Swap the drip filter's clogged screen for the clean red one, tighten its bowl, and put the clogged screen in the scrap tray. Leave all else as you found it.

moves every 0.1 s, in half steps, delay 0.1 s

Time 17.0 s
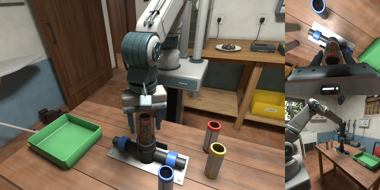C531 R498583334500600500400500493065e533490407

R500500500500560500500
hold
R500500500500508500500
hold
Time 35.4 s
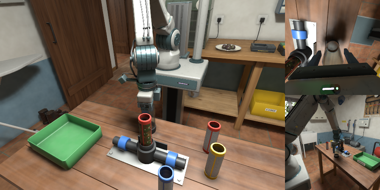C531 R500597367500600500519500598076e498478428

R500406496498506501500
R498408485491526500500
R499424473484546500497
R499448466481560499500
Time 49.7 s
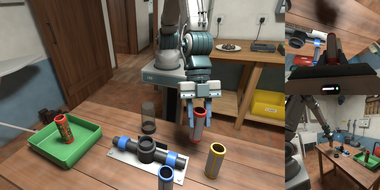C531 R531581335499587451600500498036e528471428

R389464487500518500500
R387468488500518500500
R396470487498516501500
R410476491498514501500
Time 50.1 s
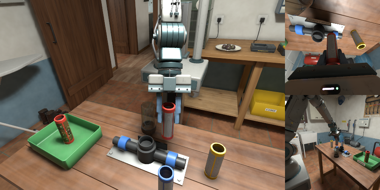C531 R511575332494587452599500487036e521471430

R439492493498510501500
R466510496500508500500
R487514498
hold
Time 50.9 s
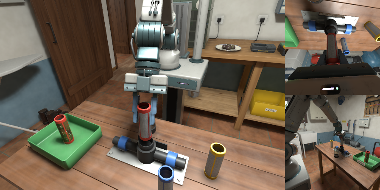C531 R497574331489587452598500478036e516472429

R501542502
R501538502
R501532502
R498524501
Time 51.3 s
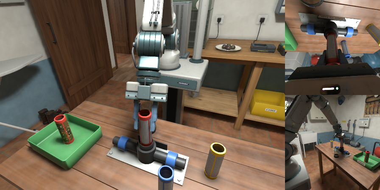C531 R498581331489587452598500478036e516474426

R500514500
hold
hold
R501506502500500500536
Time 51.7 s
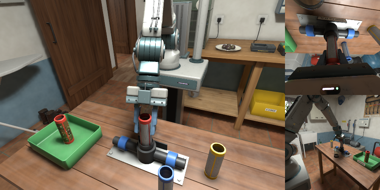C531 R498583331489587452598500478036e516475424

hold
R500504500
hold
R499488507
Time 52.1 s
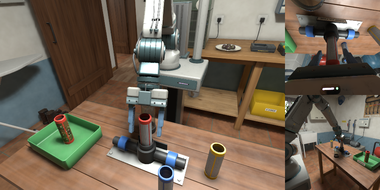C531 R498584331489587452598500478072e516476424

R503470517
R506448531504496503500
R510430547506486506500
R509436552511470512503
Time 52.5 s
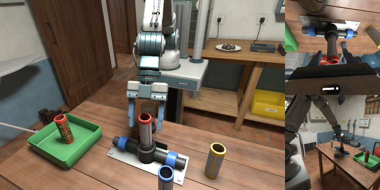C531 R498577335489587453598502480072e517470432

R506460552518454520500
R503488542523444524500
R503502537524440523500
R501506534522438520500
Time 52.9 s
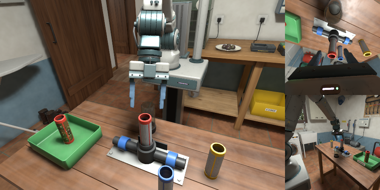C531 R500570344491591459599514509075e515467439

R500508532521438518500
R502512531521438518504
R502514531520436516500
R502514531521436513500
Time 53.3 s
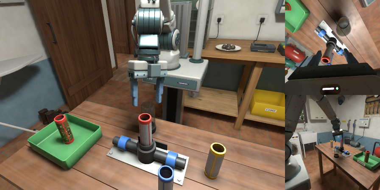C531 R500572351493595470583522552079e511467440

R499514531520436512500
R501514530519434510500
R501514530518434508500
R501514530519434505504
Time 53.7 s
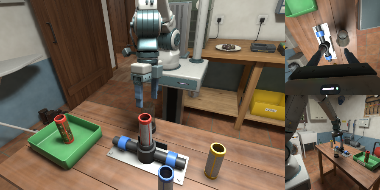C531 R500575357496598482549518586079e507468440

R501514530518434504500
R501512530517438502500
R500510528514444501500
R500508521511454499500
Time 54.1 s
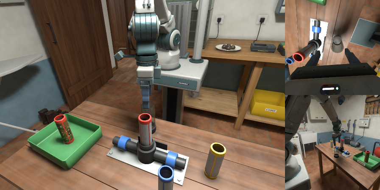C531 R500577363499600493505507600083e502470440

R501506513508468498500
R500504509506482499500
hold
hold
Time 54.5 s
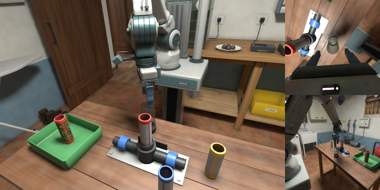C531 R500579367500600500479500598083e498471439

hold
R500518500
R500536500500500500496
R500556500
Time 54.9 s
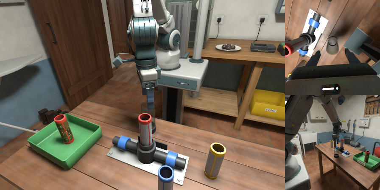C531 R500582367500600500480500598079e498473437

R498562501498500501496
R501566502
R501560502
R500548500
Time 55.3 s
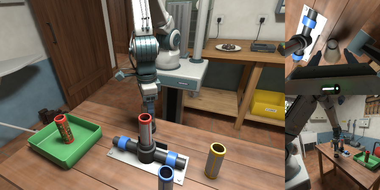C531 R500595367500600500479500598075e495477431

R498532501
R498516501
hold
hold
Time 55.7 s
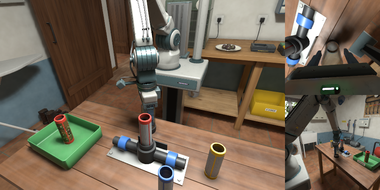C531 R500599367500600500479500598075e494479429

R500498500500500500460
R500498500500500500460
R500500500500500500460
R500500500500500500490
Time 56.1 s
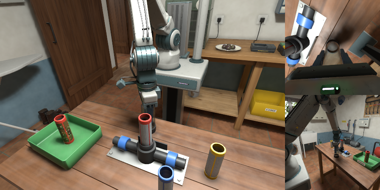C531 R500599367500600500479500598052e494479429

R500500500500500500490
R500500500500500500490
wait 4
R500482500500492500500
R500460500500482500500
R500434500500472500500
R500420500500466500500
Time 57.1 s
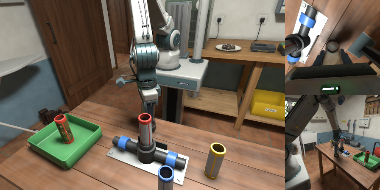C531 R500596367500600500474500597052e494478431

R500410500500462500500
R500410500500460500500
R500410500500460500500
R499412498500460500500
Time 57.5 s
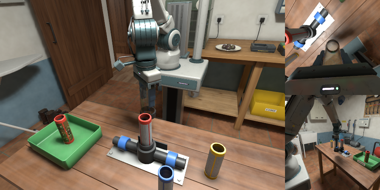C531 R500577367500600500447500585052e496471442

R498416492500460500500
R498426480502462499500
R498440464502462499500
R496452447500462500500
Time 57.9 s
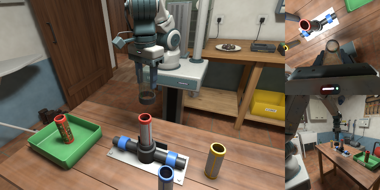C531 R500560364500600500426500567052e496470445

R496464431500460500500
R496474420499460498500
R495480413500460500500
R495482413498462501500
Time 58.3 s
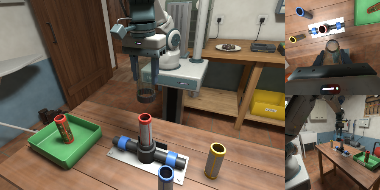C531 R499553352500600501412500547052e493475437

R495486422498466501500
R496492436498470501500
R496504461500476500500
R500512484500484500500
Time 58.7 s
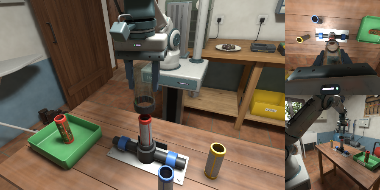C531 R498550336500600500403500523052e491486423

R501510497
hold
hold
R500524500
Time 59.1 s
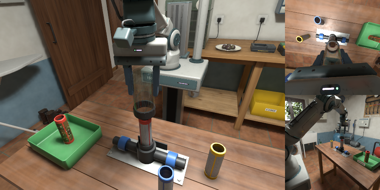C531 R498552334500600500401500516052e491488421

R500548500
R498574501
R500584500
R501588502
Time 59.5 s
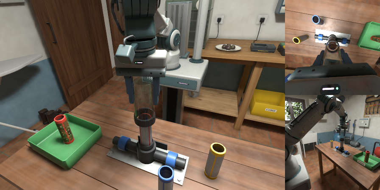C531 R498563334500600501401500516052e488491419

R500580500
R500560500
R500542500
R500528500
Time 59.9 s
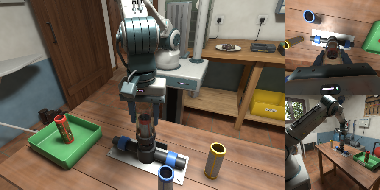C531 R498577334500600501401500516052e487494417

R501522502
R501514502
hold
hold
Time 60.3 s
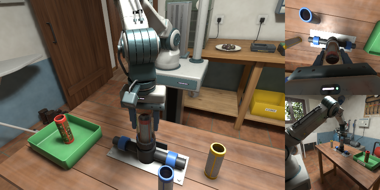C531 R498581334500600500401500517052e486496416

R500504500500528500500
R500506500500560500500
R500506500500588500500
R500506500500602500500
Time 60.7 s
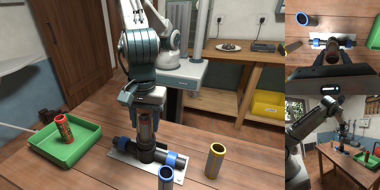C531 R498581334500600500406500535052e488495416

R500506500500610500500
R501506502502614499500
R501506502502614499500
R501506502502614499500
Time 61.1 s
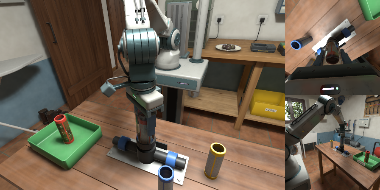C531 R498581334500600500454500589052e493491415

R501506502502612499500
R501506502502612499500
R501506502503614501500
R501506502503614501500
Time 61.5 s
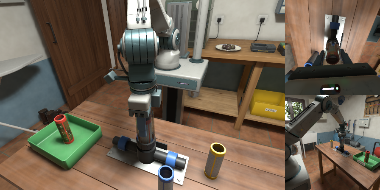C531 R498581334500600499530500595052e500489415

R501506502503614501500
R501506502502614499500
R501506502502614499500
R501506502502612499500
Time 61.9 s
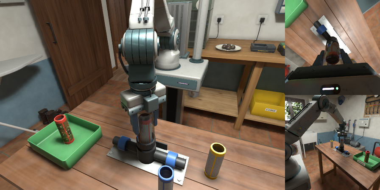C531 R498581334500600499589501545052e506487414

R501506502502612499500
R501506502502614499500
R501506502502614499500
R501506502501614497500
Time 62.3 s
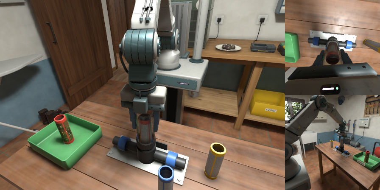C531 R498582334499600499595500469052e513486412

R501506502501614497500e521504493
R501506502501614497500
R501506502499612498500
R501506502499612498500
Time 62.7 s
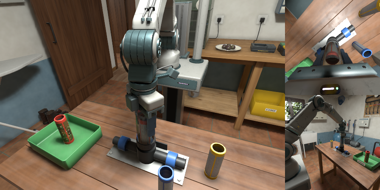C531 R498582334499600500545500411052e518487411

R501506502499614498500
R501506502499614498500
R501506502499614498500
R501506502498614501500
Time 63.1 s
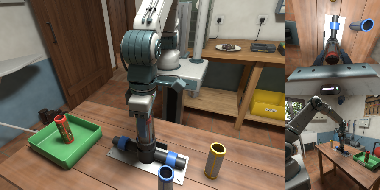C531 R498582334500600500469500405052e524488409

R501506502498614501500
R501506502498612501500
R501506502498612501500
R501506502499610503500
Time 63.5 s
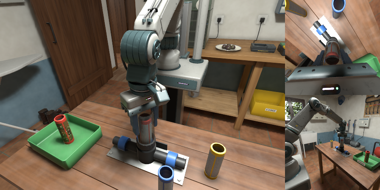C531 R498582334501600500411501455052e530489408

R501506502501596502500
R501506502501576502500
R501506502501546502500
hold
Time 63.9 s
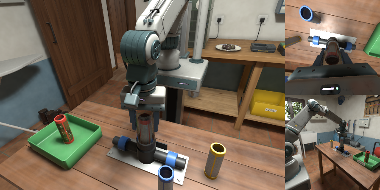C531 R498582334501600500402501519052e535491406

hold
hold
R501506502501500502512
hold
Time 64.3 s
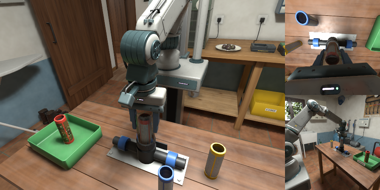C531 R498582334501600500404501527060e536491406

R501504502
hold
R500498500500486500500
R500500500500458500500
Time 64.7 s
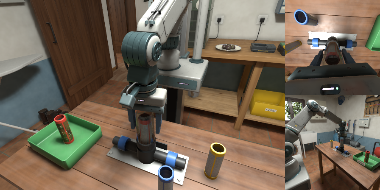C531 R498583334500600500403500524064e536491406

R500500500500428500500
R498500501500404500500
R500498500500392500500
R500498500500390500500
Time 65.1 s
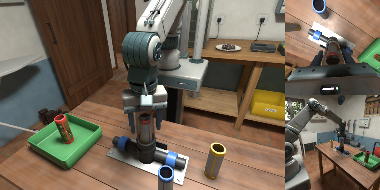C531 R498583334500600500404500473064e533490407

R500500500500390500500
R500500500500388500500
R498500501502388499500
R500498500502388499500
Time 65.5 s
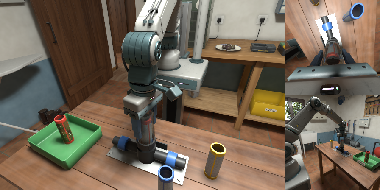C531 R498583334500600500451500413064e527488409

R500500500500388500500
R500500500500388500500
R498500501500390500500
R499498498500390500500
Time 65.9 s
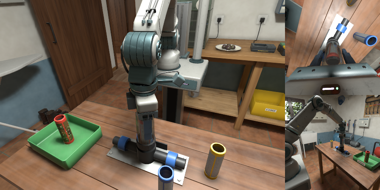C531 R498583334500600500536500407064e519487411

R500498500500388500500
R500498500502388499500
R500500500502388499500
R500500500500388500500
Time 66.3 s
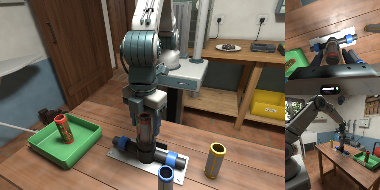C531 R498582334500600500587500451064e515487412

R500500500499388498500
R500498500500390500500
R498500501500390500500
R501500502500388500500
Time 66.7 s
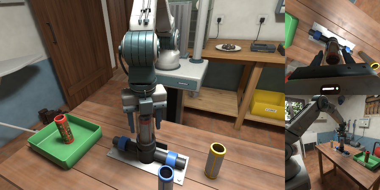C531 R498582334500600500596500527064e508487413

R501500502500388500500
R500500500500388500500
R500500500500388500500
R500500500500390500500
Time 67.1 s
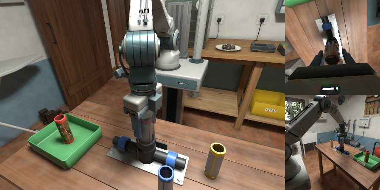C531 R498582334500600500540500592064e501489414

R500500500500390500500
R500500500500388500500
R498500501499388498500
R500498500499388498500
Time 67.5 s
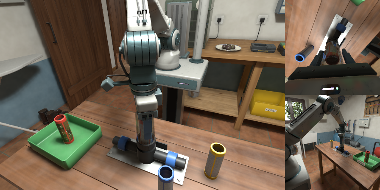C531 R498582334500600500473500596064e496491415

R500500500500388500500
R500500500500388500500e464520502
R500500500500398500500
R498500501500414500500
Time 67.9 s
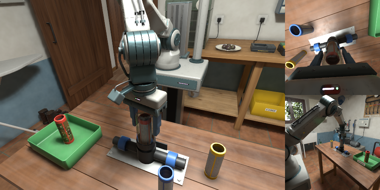C531 R498582334500600500409500541064e488495416

R500500500500442500500
R500500500500472500500
hold
hold
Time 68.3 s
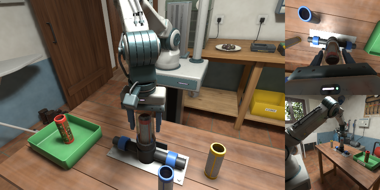C531 R498582334500600500401500516064e486496416

R500500500500502500460
R500500500500500500460
R500500500500500500460
R500500500500500500490
